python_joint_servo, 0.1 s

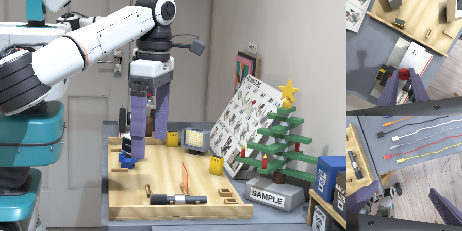R joints 133 82 -105 117 -71 111 -117, 330 -389 253, 0 0 -100, -42 -91 0, 128. L joints 131 76 -124 94 -80 95 140, 419 479 180, 0 0 -100, -82 -57 0, 27. Torso joints 382. Base. Camera 219 -1315 535, 16 96 -24, 99 -15 5
right.servo_j([2.314, 1.427, -1.828, 2.046, -1.247, 1.945, -2.040])
right.gripper.move(0.128)
left.servo_j([2.290, 1.328, -2.171, 1.632, -1.400, 1.663, 2.442])
left.gripper.move(0.027)
torso.move(0.382)
base.move(0.000, 0.000, 0.000)

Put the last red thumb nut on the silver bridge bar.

left.servo_j([2.281, 1.332, -2.173, 1.637, -1.404, 1.652, 2.443])
left.gripper.move(0.014)
